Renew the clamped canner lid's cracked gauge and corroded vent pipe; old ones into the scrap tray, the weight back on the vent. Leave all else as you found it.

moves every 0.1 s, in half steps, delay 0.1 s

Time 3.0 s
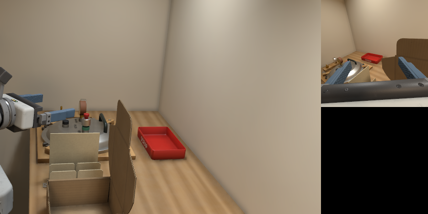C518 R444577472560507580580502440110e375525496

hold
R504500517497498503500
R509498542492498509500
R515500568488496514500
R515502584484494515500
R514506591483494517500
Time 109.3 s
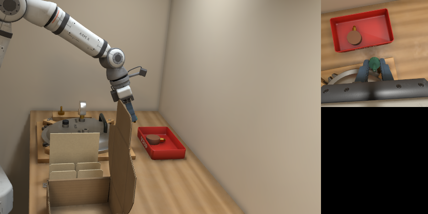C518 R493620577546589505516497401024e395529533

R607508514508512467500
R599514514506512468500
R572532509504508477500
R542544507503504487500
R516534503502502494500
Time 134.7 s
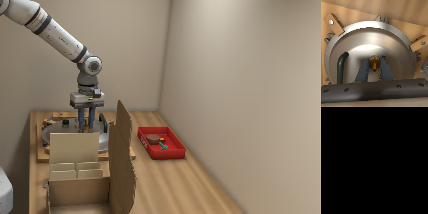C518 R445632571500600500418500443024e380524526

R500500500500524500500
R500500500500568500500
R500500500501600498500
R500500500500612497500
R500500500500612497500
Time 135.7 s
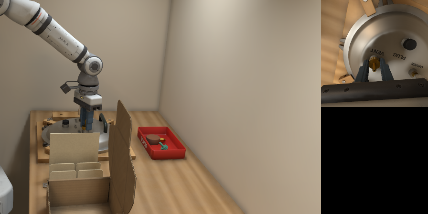C518 R445632571500600500449500586024e380524526

R497500500498614499500
R497500500498614499500
R497500500498612499500
R497500500498612499500
R499500502498614499500
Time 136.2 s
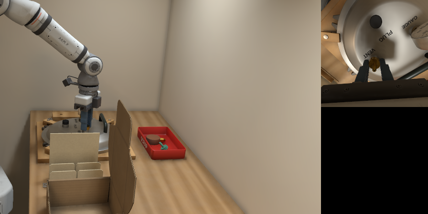C518 R445632570500600501547500588024e380524526

R499500502498614499500
R499500502498612499500
R499500502498612499500
R499500502500614497500
R499500502500614497500
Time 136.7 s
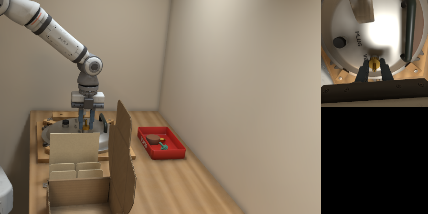C518 R445632570500600500599500516024e380524526

R500500503500612497500
R500500503500612497500
R500500503500588497500
R500500503500546497500
hold
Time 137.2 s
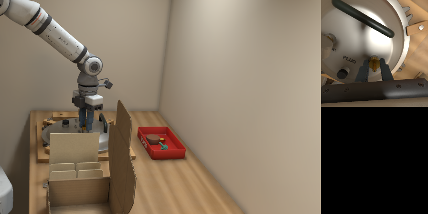C518 R445632570499600500573500432024e380524526

hold
hold
R500500503500500500510
hold
hold
hold
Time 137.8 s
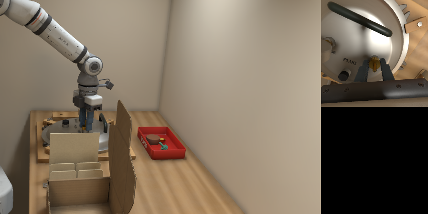C518 R445632571499600500572500431031e381524526

hold
hold
R501498498500474500500
R501498498500432500500
R500500500500400500500
R499500502502388501500
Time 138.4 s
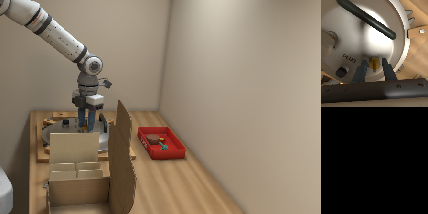C518 R445632571500600500590500457034e380524526

R500500500502386501500
R501500498500388500500
R500500500499388502500
R500500500500386503500
R500500500500386503500
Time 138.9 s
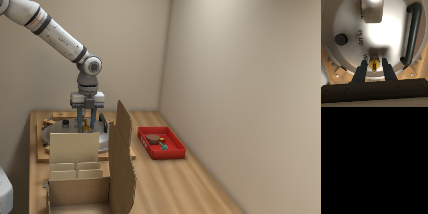C518 R445632571500600500584500555034e380524526

R498500499500388500500
R500498500500388500500
R500498500500388503500
R500500500500386503500
R500500500499386502500
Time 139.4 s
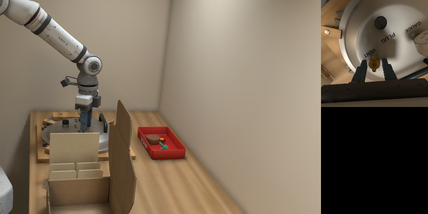C518 R445632571500600500507500600034e380524526

R500500500500388500500
R500500500502388501500
R500500500500388503500
R500500500499386502500
R500500500500386500500
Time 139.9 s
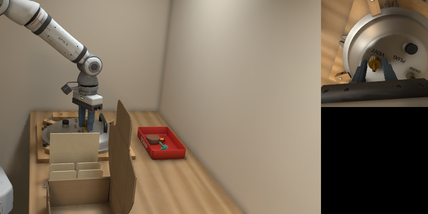C518 R445632571500600500413500550034e381524526

R498500499502388501500
R500498500500388503500
R500500500499388502500
R500500500500412500500
R500500500500454500500
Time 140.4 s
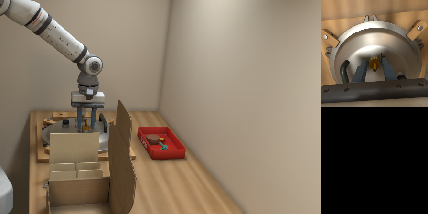C518 R445632571500600500412500453034e380524526

hold
R500500500
hold
R500498500500500500465
R500500500
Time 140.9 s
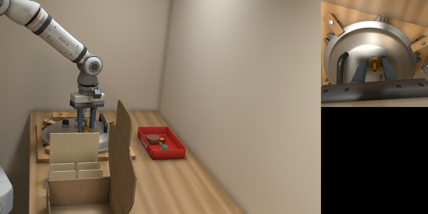C518 R445632571500600500418500443034e380524526

R500500500
hold
hold
hold
R500500500501524498500
R500500500501568498500
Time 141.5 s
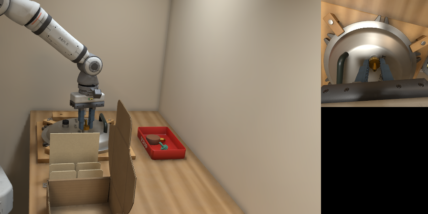C518 R445632571500600500418500443024e380524526

R500500500501600498500
R500500500498610499500
R500500500498612499500
R500500500498612499500
R500500500501612498500
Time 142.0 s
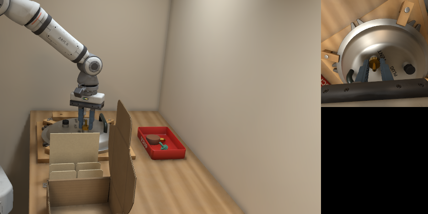C518 R445632571500600500405500531024e381524526

R500500500500612497500
R498500499500614497500
R498500499500614497500
R499500502498612499500
R499500502498612499500
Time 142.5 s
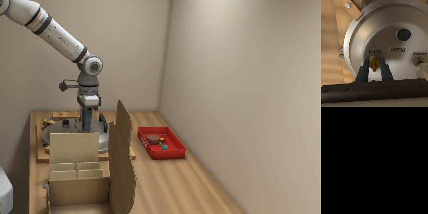C518 R445632571500600501467499594024e380524526

R499500502498612499500
R499500502498612499500
R499500502498612499500
R499500502498612499500
R499500502498612499500
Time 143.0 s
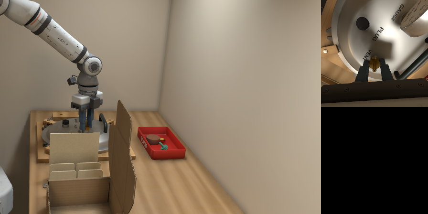C518 R445632570500600500570499571024e380524526

R499500502500612500500
R499500502500612500500
R499500502500612500500
R499500502500602500500
R499500502500582500500
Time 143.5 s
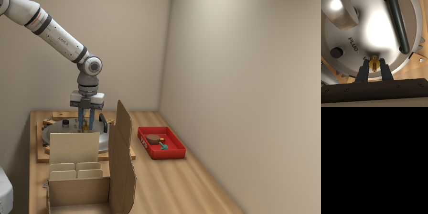C518 R445632571500600500599500489024e380524526

R500500500498568499500
R500500500498562499500
R500500500501548498500
R500500500501526498500
hold
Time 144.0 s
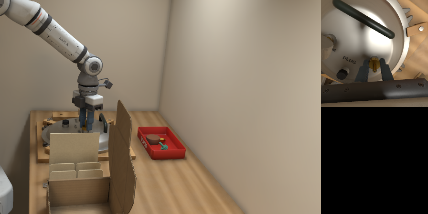C518 R445632571500600500574500433025e380524526

hold
R498500499500502500519
hold
hold
R500500500
hold
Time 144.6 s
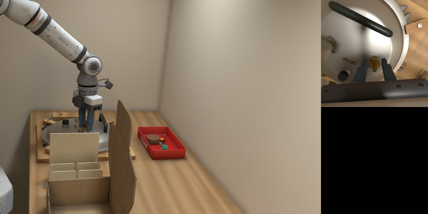C518 R445632571500600500573500432041e380524526

hold
hold
hold
R500468500500500500508
R499436504
R494414519504494498500
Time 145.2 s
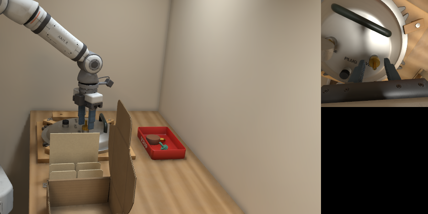C518 R445626571500600500573500432051e378524524

R491414537511488496500
R487434560517480493500
R484460573522476490500
R482482582523474491500
R479492582525472493500
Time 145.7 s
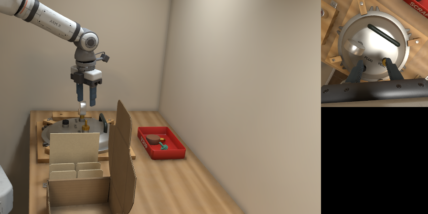C518 R441612584505599514583504444051e372523521

R479498582526472491500
R479500582526474491500
R479500582525474490500
R479500582525472490500
R478502581526472491500
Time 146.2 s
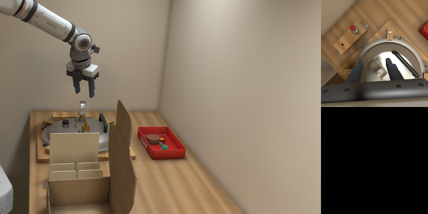C518 R436611606507593536594506467051e372523522

R476504583526472491500
R476516585526474491500
R478530584523474491500
R481552576522476493500
R483570565518482494500
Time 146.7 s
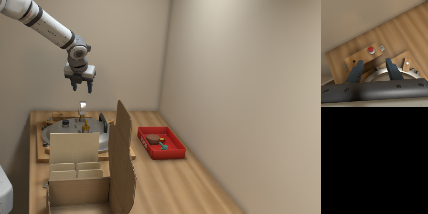C518 R429616629502581558600502494051e378525531

R490576545511488496500
R495568524
R499542510503498500500
hold
hold
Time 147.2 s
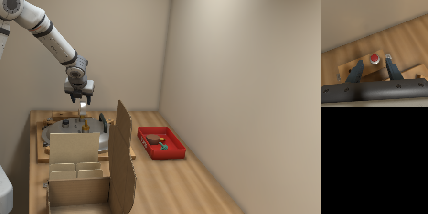C518 R428630636500578563600500499051e384528540

hold
R498526509
R498550517
R500556521
R501542517
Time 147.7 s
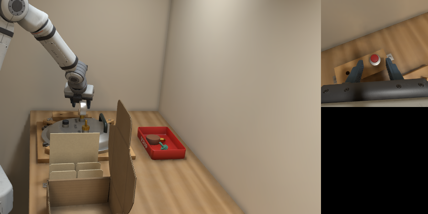C518 R428638639500578562600500499051e388530546

R500528513
R499522510
hold
hold
hold
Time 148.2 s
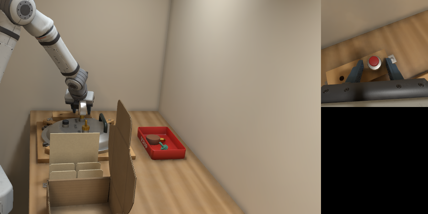C518 R428642641500578563600500499051e390532550

R500500500500500500460
R500500500500500500460
R500500500500500500460
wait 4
R500500500500500500460
R500500500500500500466
hold
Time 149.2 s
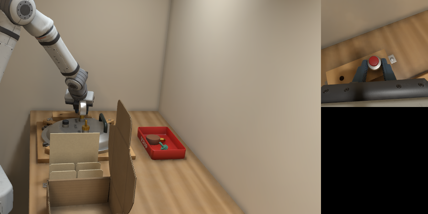C518 R428642641500578563600500499031e390532550

hold
hold
R500470500
R500438497
R500412487501502498500
R504404477500506500500
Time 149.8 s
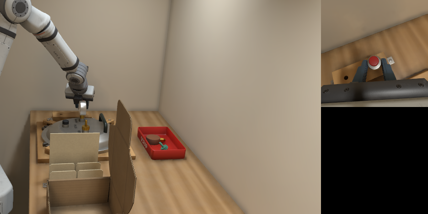C518 R428632640501578563600500499031e386529544

R508406460500510500500
R510414443500514500500
R511432423500518500500
R513448411500520500500
R514470401500522500500
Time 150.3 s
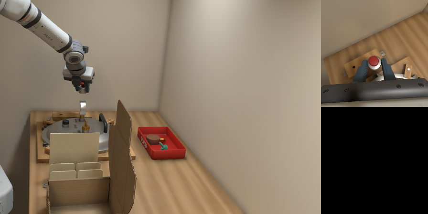C518 R430613626508578562599500487031e376524528

R515484397498524499500
R515494394498524499500
R516498392500524500500
R516500392500524500500
R516502392499526502500
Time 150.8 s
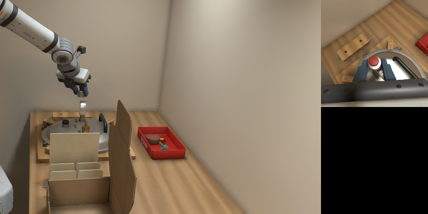C518 R435609596522577559594500465031e357523509

R516502392497526500500
R515502394498524499500
R515506397500524500500
R514514404500522500500
R511532430499516502500
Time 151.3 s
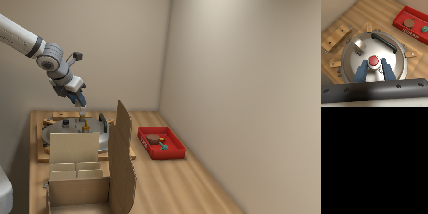C518 R439611569534577553584500446031e341526506

R507546458499510502500
R504536483
hold
R498500499
hold
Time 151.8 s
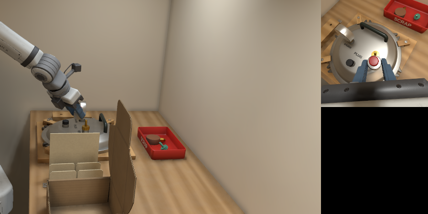C518 R440617564536578551582500442031e342526508

R503500503
R517500520
R531500537
R531508537
R520516525501500498500
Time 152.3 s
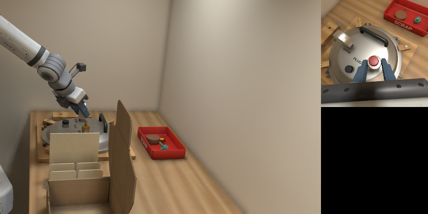C518 R445618569536578551582501442031e350524510

R508518512
R502518504
R498518499
R498518499
R500520500
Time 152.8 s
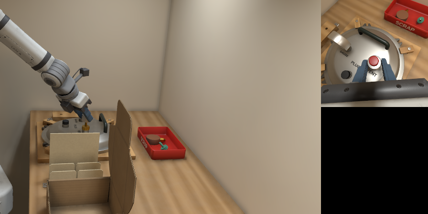C518 R446623571536578551582500442031e355524511

R500518500
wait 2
R500500500
hold
R500502500500500500540
R500502500500500500540
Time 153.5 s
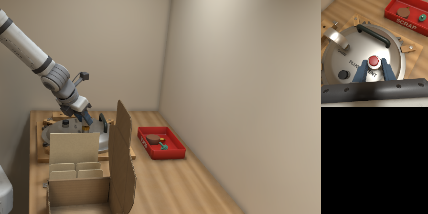C518 R446626571536578551581500442031e357523512

R500502500500500500540
R500500500500500500538
hold
hold
hold
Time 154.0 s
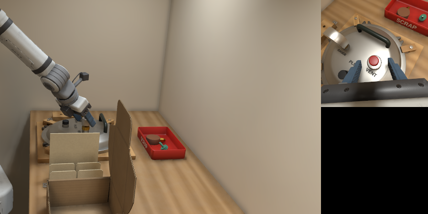C518 R446626571536578551581500442065e357523512

hold
R500494500
R495474493
R491448487
R490426484
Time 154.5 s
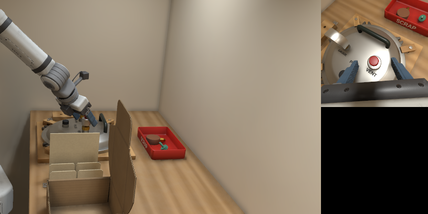C518 R445624570536578552582500442076e355524511

R492416488
R500412497
R506414508
R511424512
R509438511
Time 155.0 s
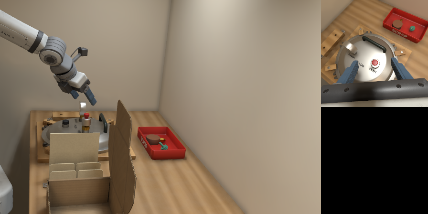C518 R444600569536578552582500442076e341526506

R506464505
hold
R500500500500500500500
R499500502
hold
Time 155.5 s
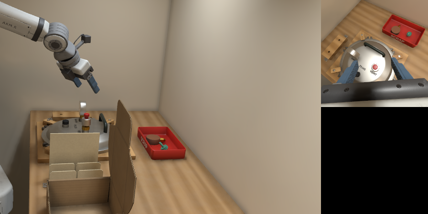C518 R445594570536578552582500442076e341527506

hold
hold
hold
hold
hold
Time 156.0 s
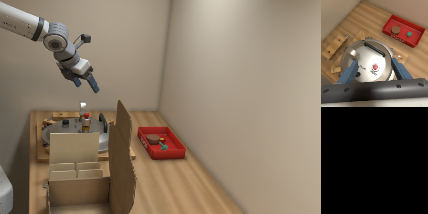C518 R445594570536578552582500442076e341527506

hold
hold
hold
hold
hold
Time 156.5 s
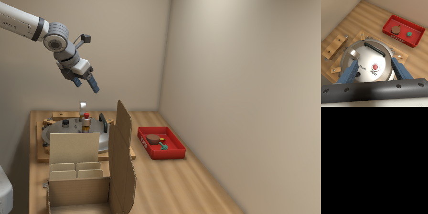C518 R445594570536578552582500442076e341527506

done
